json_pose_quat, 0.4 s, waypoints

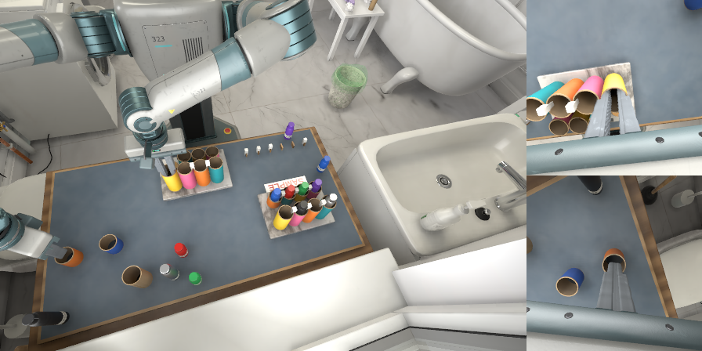R 638 -415 88, 0 0 -100, -55 -84 0, 0. L 504 -121 116, 0 0 -100, -5 -100 0, 12. Base. Camera 901 -46 778, -42 24 -88, 32 94 11
{"right": {"position": [0.638, -0.415, 0.088], "rotation": [0.000, -0.958, 0.287, 0.000], "gripper": 0.000}, "left": {"position": [0.504, -0.121, 0.116], "rotation": [0.000, 1.000, -0.026, -0.001], "gripper": 0.012}, "base": [0.000, 0.000, 0.000]}

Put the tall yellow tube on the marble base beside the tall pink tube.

{"right": {"position": [0.638, -0.416, 0.087]}, "left": {"position": [0.503, -0.120, 0.107], "rotation": [-0.001, 1.000, -0.024, -0.001], "gripper": 0.017}}
